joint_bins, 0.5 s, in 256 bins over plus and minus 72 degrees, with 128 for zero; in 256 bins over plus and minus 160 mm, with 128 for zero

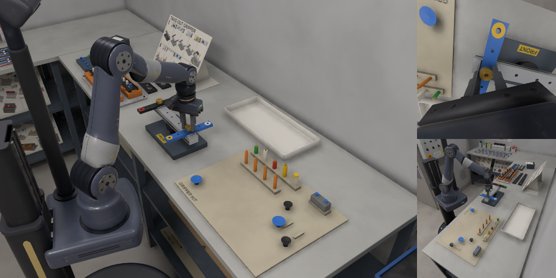R joints -34 28 87 0 64 168, 421 247 130, 0 0 -100, -72 70 0, 29. Torso joints 486. Camera 144 -961 972, 23 77 -59, 95 -30 -3

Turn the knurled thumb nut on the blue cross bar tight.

128 128 128 129 128 125 102 128
